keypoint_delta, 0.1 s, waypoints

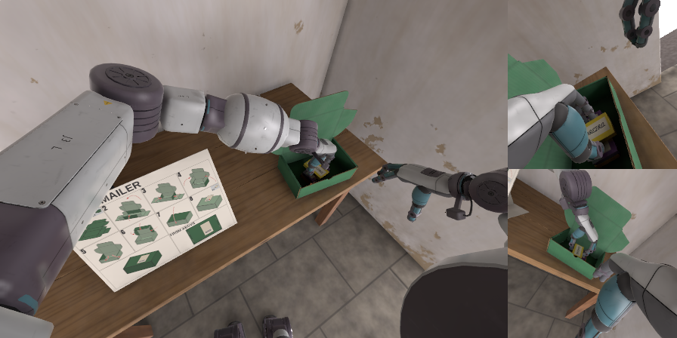R 434 588 307, 0 100 0, -38 0 92, 119, tips 21 -14 152, 30 130 153, 6 130 154. L 250 680 486, 0 100 0, -79 0 -61, 47, tips 22 -21 153, 30 -88 154, 6 -89 154. Base. Camera 743, 0 82 57, 100 0 0

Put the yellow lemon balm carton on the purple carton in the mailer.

R500501500t500500500i500499501m500501500 L500499500504500503496500497t499500500m500499500 B500500500
